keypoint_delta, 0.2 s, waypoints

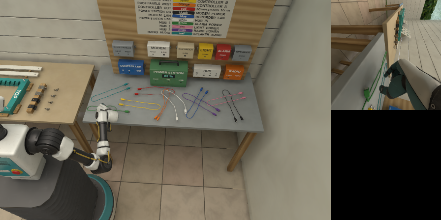R -410 1302 984, 10 63 77, -99 -3 15, 14, tips 15 26 124, 15 67 125, 7 43 68, -10 41 60, -22 40 55. Base. Camera 2168, 1 80 60, 100 -1 0

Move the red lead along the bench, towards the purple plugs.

R500475500495500500504500498t500501500i500500500m499500505r500499504l500499504 B500500500
